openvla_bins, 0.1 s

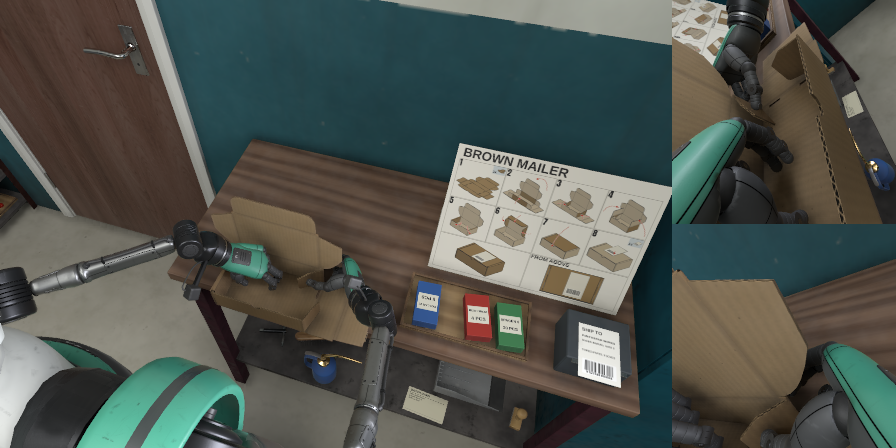R -45 109 1076, -84 4 54, 33 -75 58, 42, tips 15 18 124, 24 75 125, 6 76 125, -10 40 66, -21 39 60. L -178 135 1083, 5 46 89, -100 -2 6, 47, tips 14 -15 125, 24 -77 126, 7 -76 126, -10 -40 66, -21 -39 59. Base. Camera 1737, -1 -61 -79

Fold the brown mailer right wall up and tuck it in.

134 133 124 127 128 126 108 128 128 128 128 128 128 128 128 128 128 128 128 128 128 128 128 128 128 128 128 128 85 128 128 128 128 128 128 128 128 128 128 128 128 128 128 128 128 128 128
